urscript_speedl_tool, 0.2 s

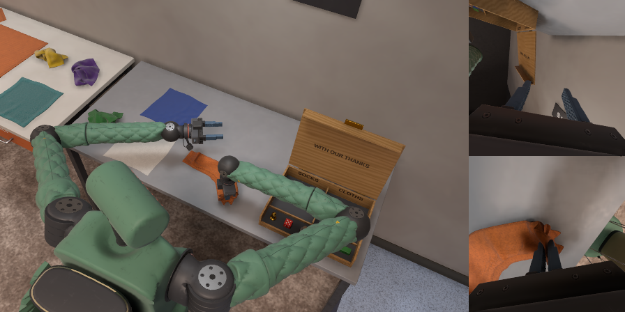R 24 1427 936, -1 100 1, 16 1 -99, 6. L -14 1246 1149, 100 1 7, -7 1 100, 62. Base. Camera 2258, 3 78 63, 100 -4 0

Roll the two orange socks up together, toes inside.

speedl(in_tool([0.008, -0.036, -0.113, -0.03, 0.01, 0.00]), a=5) # right
rq_move(244) # right
speedl(in_tool([-0.003, -0.003, 0.001, 0.00, -0.01, 0.02]), a=5) # left
rq_move(103) # left
set_base([0.000, 0.000, 0.00])
